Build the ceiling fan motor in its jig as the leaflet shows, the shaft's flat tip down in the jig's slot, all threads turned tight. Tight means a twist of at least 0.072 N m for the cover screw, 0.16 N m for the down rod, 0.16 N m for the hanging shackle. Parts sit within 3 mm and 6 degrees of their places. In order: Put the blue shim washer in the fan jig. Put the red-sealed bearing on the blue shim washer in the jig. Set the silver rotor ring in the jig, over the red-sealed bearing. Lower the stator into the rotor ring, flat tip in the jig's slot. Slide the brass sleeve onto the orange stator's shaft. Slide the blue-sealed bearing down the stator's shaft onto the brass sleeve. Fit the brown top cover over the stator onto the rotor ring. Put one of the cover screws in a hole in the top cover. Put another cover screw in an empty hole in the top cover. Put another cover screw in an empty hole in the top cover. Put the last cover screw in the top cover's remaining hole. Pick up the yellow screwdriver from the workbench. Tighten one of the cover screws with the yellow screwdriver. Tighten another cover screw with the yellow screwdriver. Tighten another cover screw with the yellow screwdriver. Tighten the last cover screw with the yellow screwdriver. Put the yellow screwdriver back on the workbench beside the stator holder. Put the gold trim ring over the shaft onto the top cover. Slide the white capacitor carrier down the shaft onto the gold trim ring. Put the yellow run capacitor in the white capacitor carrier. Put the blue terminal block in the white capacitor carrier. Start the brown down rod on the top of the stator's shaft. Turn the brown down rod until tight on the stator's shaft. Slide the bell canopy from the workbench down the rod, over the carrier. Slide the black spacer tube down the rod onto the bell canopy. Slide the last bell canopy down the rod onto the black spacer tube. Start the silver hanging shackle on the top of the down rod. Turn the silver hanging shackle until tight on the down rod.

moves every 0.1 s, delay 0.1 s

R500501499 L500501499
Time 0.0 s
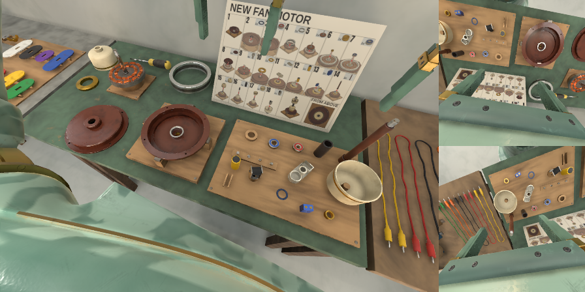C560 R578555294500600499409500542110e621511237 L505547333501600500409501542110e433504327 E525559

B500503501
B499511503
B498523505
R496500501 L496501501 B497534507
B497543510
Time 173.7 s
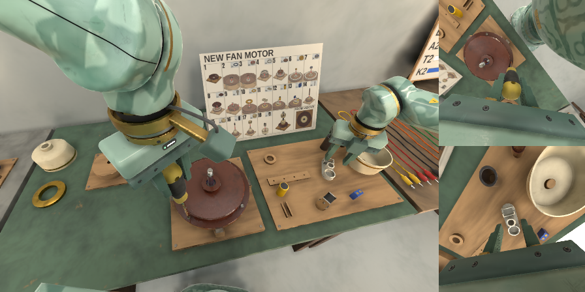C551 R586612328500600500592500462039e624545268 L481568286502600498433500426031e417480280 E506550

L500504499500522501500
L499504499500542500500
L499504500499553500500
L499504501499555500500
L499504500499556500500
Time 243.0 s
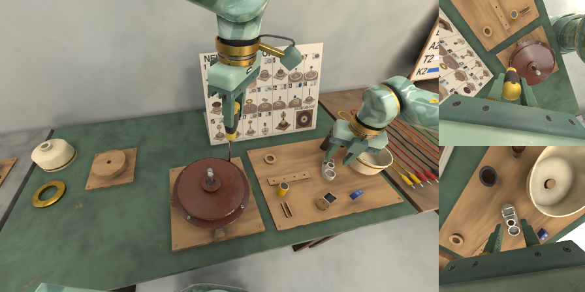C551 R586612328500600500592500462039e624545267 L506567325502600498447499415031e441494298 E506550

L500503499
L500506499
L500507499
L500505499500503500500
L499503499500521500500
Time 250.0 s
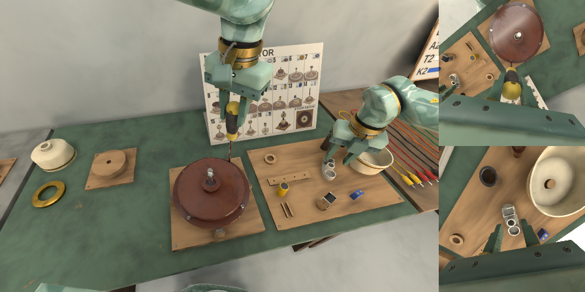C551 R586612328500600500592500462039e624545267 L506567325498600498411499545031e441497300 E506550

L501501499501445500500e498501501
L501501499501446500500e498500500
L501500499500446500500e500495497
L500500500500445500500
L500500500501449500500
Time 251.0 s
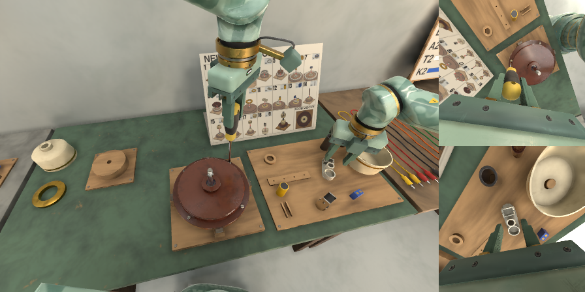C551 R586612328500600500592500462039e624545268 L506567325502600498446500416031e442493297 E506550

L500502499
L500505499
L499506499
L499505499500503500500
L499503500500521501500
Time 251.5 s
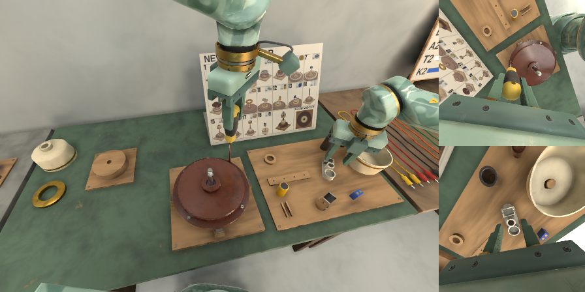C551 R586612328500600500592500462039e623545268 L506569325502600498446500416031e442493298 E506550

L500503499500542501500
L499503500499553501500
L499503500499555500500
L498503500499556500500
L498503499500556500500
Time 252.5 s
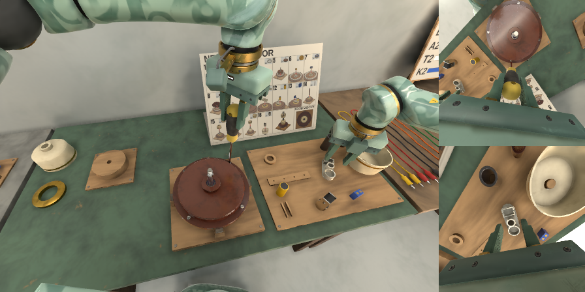C551 R586612328500600500592500462039e623545268 L506569325498600499428499569031e437512308 E506550

L499503500500556500500
L500503500499556500500
L500503500499556500500
L500503499500555500500
L500503499500555500500e502528505
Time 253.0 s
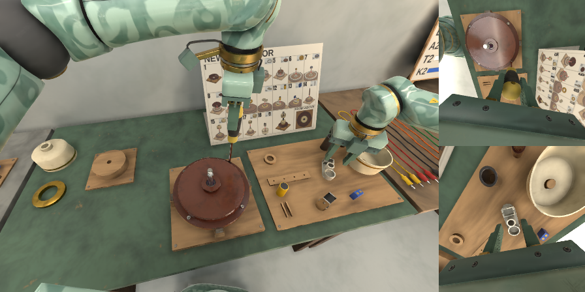C551 R586612328500600500592500462039e623545268 L506569325498600501518499598031e437523311 E506550

L500503500499555500500
L500503500499556500500
L500503499499556499500
L500503499500556499500e502517501
L500503499500556500500e500509500
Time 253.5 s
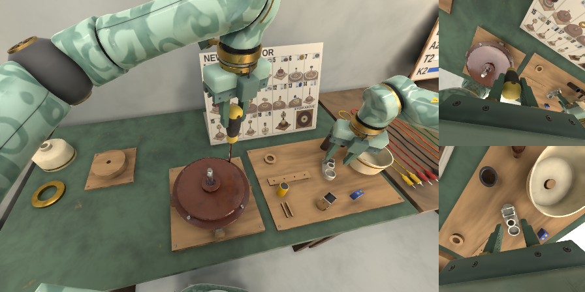C551 R586612328500600500592500462039e624545267 L505569325500600503592499539031e438535312 E506550

L500503499499555500500e499504500
L500503499499555500500e499502500
L500504499499555500500e500502500
L500504498500556500500e500502500
L500504498500556501500e500501500
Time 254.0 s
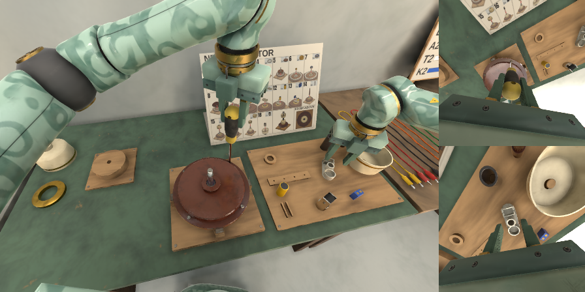C551 R586612328500600500592500462039e624545268 L506569326502600502583499445031e438538313 E506550

L500504499499555501500e500499500
L499504499499555501500e501501500
L499504499499555501500e501502500
L499504499500556501500e502502500
L499504499500556501500e504507500
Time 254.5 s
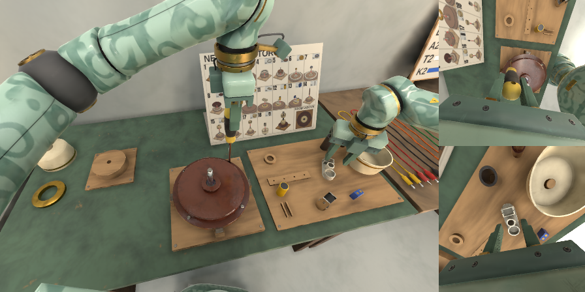C551 R586612328500600500592500462039e624545268 L506569325503600500500500400031e438539313 E506550

L499504499500552501500
L499504500500533501500
L499504500500514500500
L499504500500503500500
hold
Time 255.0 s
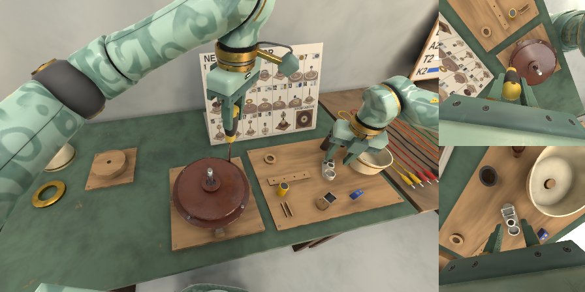C551 R586612328500600500592500462039e624545268 L505569325502600498444500417031e440542313 E506550

L500503500
L500500499
L499496499500496500500
L499495500500478500500
L500498500500458500500
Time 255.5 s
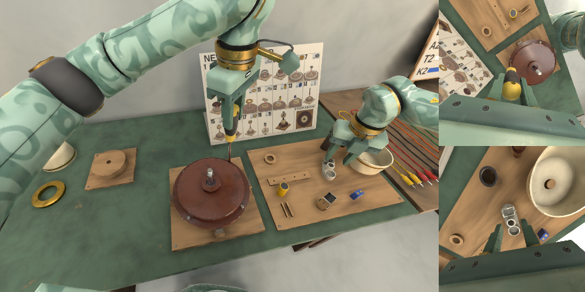C551 R586612328500600500592500462039e624545267 L505568325502600498448499415031e439541312 E506550

L500500500500448500500
L500500500500446500500
L500500500500445500500
L500501500500445500500
L500501500501446500500
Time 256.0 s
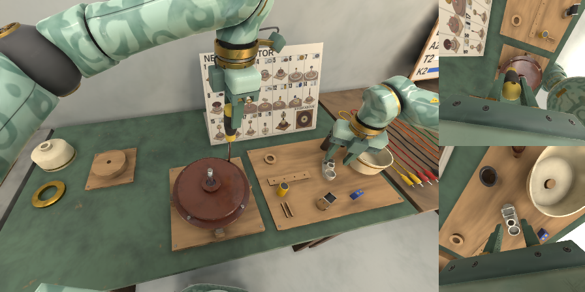C551 R586612328500600500592500462039e624545267 L506567325503600500539499408031e436531312 E506550

L500500500501446501500
L499500499500445500500e500479496
L499500499500445500500
L499501500500446500500
L499500500500446500500
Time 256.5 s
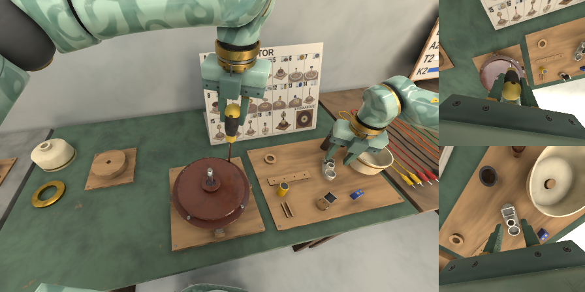C551 R586612328500600500592500462039e624545267 L506567325501600502598499481031e435520310 E506550

L500500499500445500500
L499500499501445501500
L499500499501446501500
L499500500501446500500
L499500499500445500500e507475488
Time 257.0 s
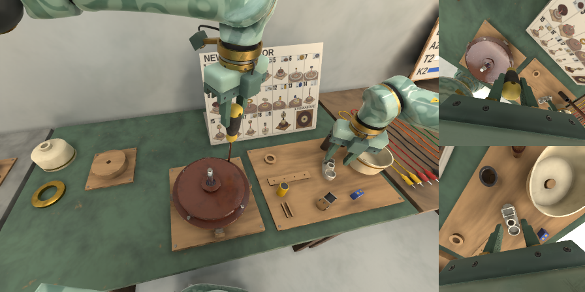C551 R586612328500600500592500462039e624545267 L505567325499600503570499571031e437508306 E506550

L499500499500445500500
L500500499500445500500
L500501499501445500500e507486491
L500500499501446500500e503494496
L500500499500446500500e500500500
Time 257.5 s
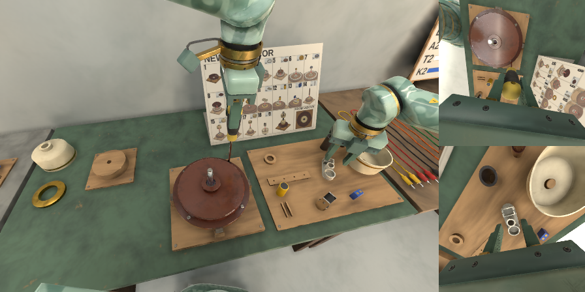C551 R586612328500600500592500462039e623545268 L505567325498600501478499598031e441498300 E506550

L500500499500446500500e500500500
L500501499500445500500e500500500
L500501499501445500500e499501501
L500500499500445500500e497503502
L500500499500446500500e499500500
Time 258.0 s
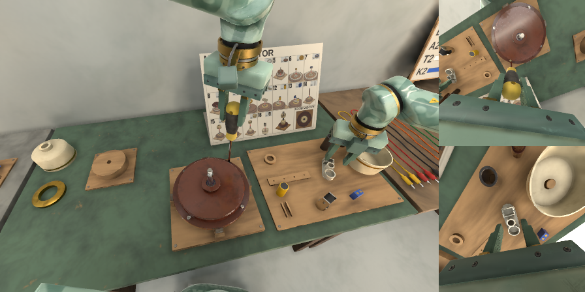C551 R586612328500600500592500462039e624545268 L506567325498600499407499536031e441498301 E506550

L501501499501445500500e499499499
L501500499501445500500e497500500
L501500499500445500500e499498499
L500500500500446500500
L500501500501449500500
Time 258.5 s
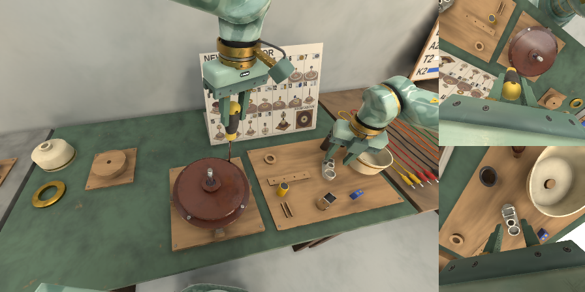C551 R586612328500600500592500462039e624545267 L506567325501600497424499435031e441497300 E506550

L500500499501467500500
L500500499
L499501500500498500500
hold
L500501499
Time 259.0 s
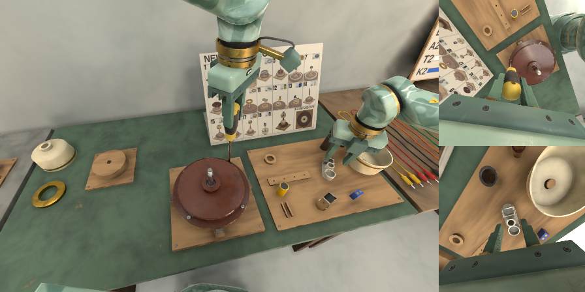C551 R586612328500600500592500462039e624545267 L506567325502600498447499415031e442493298 E506550

L501503499
L500505499
L500506500
L500505499500503500500
L500503499500522500500
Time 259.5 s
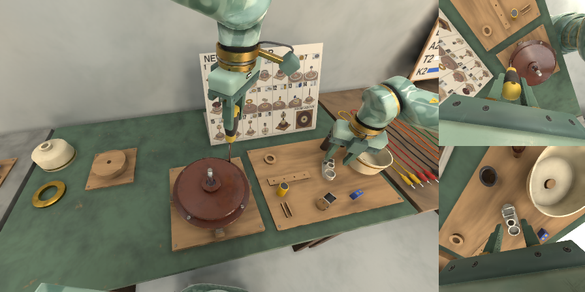C551 R586612328500600500592500462039e624545268 L506569325502600498445499416031e442494298 E506550

L499503499500542500500
L499503500499553500500
L499503500499555500500
L499503499500556500500
L499503499500556500500
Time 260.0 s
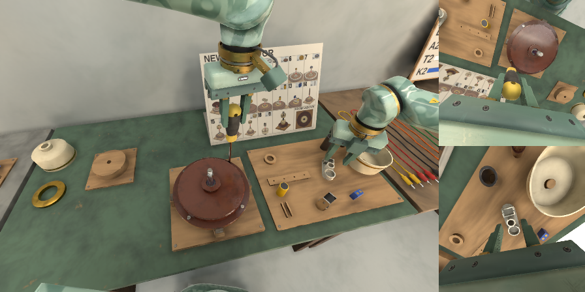C551 R586612328500600500592500462039e624545268 L506569325500600498403499478031e439502303 E506550

L499503500499556500500
L499503501499556500500
L499503500499555499500
L499503500500555499500
L499503500500556500500
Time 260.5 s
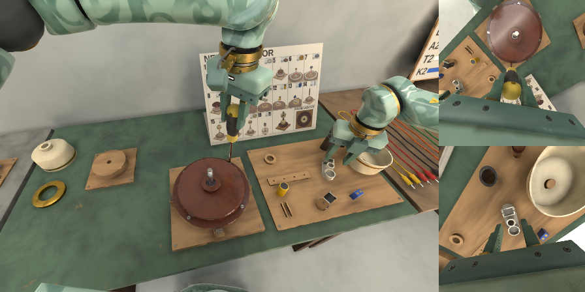C551 R586612328500600500592500462039e624545268 L506569325498600499428499569031e437513308 E506550

L500503500500556500500
L500503500500556500500
L500503500500555499500e499527506
L500503500499555499500
L500503500499556499500
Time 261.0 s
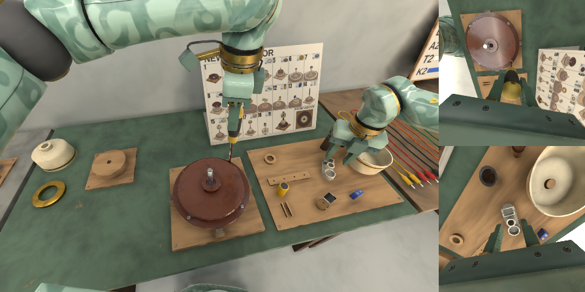C551 R586612328500600500592500462039e624545268 L506569325498600502518499598031e437524311 E506550

L500503500500556499500
L500503499500556499500e504527503
L500503500500556499500e504522502
L501503500499555500500e501515500
L501503499500555500500e500508500
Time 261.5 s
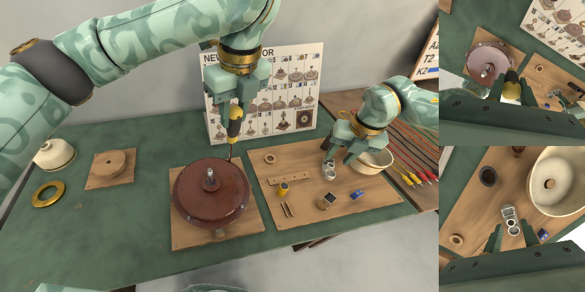C551 R586612328500600500592500462039e624545267 L505569325500600502592499539031e438536312 E506550

L500503499500556499500e498504500
L500504499499556499500e498504500
L500504499499555500500e499504500
L501504499500555500500e500503500
L500504499500556500500e499501500
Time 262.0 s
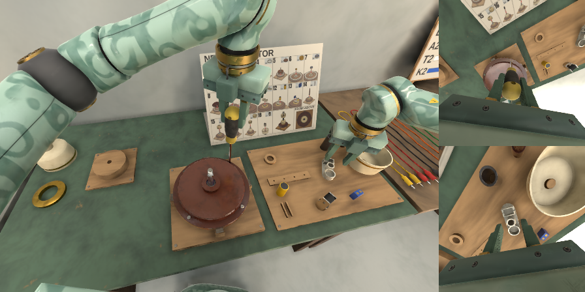C551 R586612328500600500592500462039e624545268 L506569326502600502584499445031e438538313 E506550

L500504499499556500500e499501500
L500504499499556500500e500502500
L500504499500555500500e501501500
L499504499500556500500e502505500
L499504499500556500500
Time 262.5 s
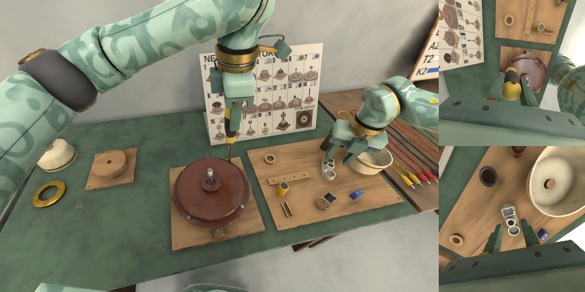C551 R586612328500600500592500462039e624545268 L506569325502600500500500400031e438539313 E506550

L499504499500552500500
L499504499500534500500
hold
L500504500
hold
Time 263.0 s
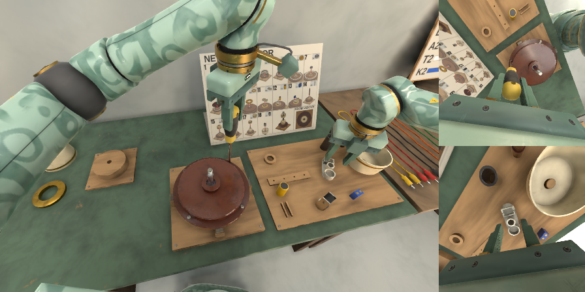C551 R586612328500600500592500462039e624545268 L505569325502600499444500417031e440543313 E506550

L500503500
L500500499
L500496499500497500500
L500496500500478500500
L500498500500458500500
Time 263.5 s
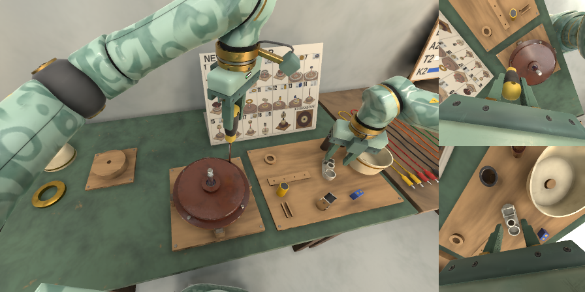C551 R586612328500600500592500462039e624545267 L506568325502600498448499415031e440542312 E506550

L500500500500447500500
L500500500500445500500e493481499
L500500500500445500500
L499501500500446500500
L499500500501446500500
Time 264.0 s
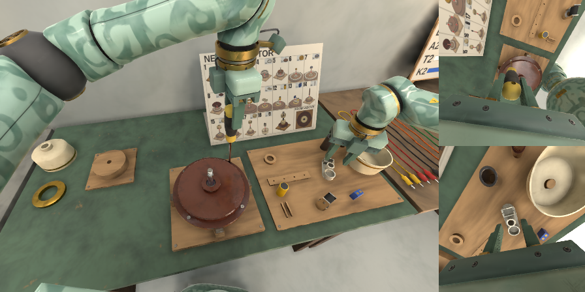C551 R586612328500600500592500462039e624545268 L506568325502600500548499412031e436531312 E506550

L500500500501445500500
L500500499500445500500
L499501500500445500500
L499501500500445500500
L499500500500445500500
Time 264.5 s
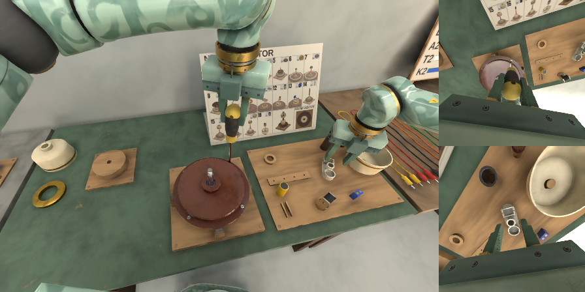C551 R586612328500600500592500462039e624545268 L506568326501600502598499482031e435521310 E506550

L499500499500445500500
L499500499500445501500
L499500499500445501500
L500500499501449500500
L500500500501467500500
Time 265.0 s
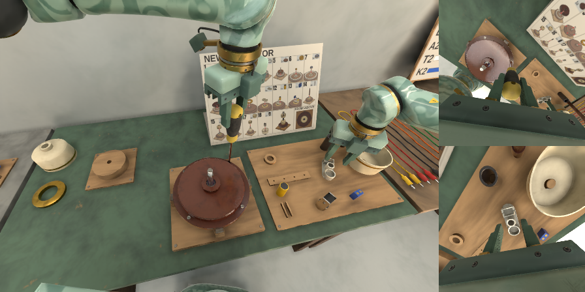C551 R586612328500600500592500462039e624545268 L506568326499600502569499573031e437509306 E506550

hold
hold
hold
L500503499
L500505498
L500506498
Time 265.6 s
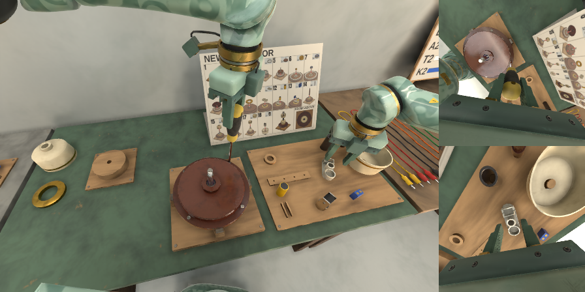C551 R586612328500600500592500462039e624545268 L506568326499600502553499585031e438506305 E506550

L499505499500503500500
L499504499499520500500
L500504500499538500500
L500504500499548500500
L500504499499551500500e496519507
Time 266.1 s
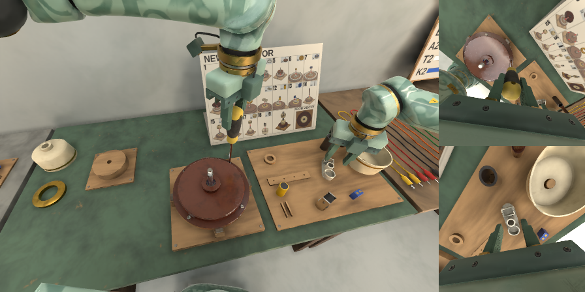C551 R586612328500600500592500462039e624545268 L506569325499600502579499561031e436512308 E506550

L500504499500551500500
L500504499499548500500
L499504499499531500500
L499504499
hold
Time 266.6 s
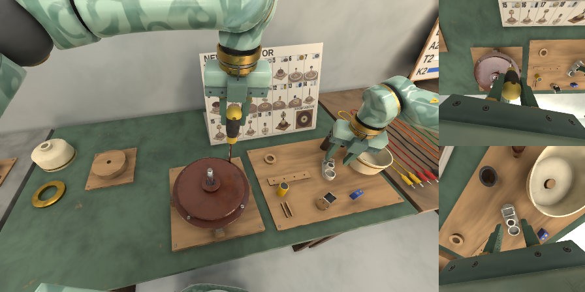C551 R586612328500600500592500462039e624545267 L506569325501600502600499495031e435518309 E506550

hold
L500504499499524500500
L500504499499547500500
L500504499499558500500
L499504499499555500500
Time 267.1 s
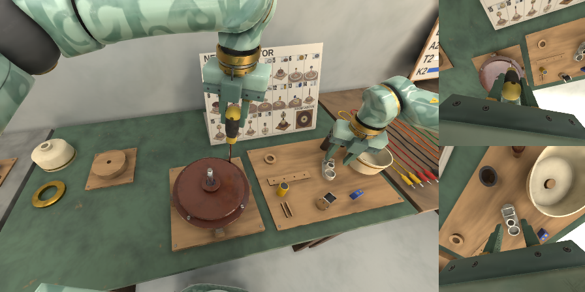C551 R586612328500600500592500462039e624545268 L506569325501600502593500463031e435522311 E506550

L499504499499537499500
hold
L500504499500504500500
hold
hold
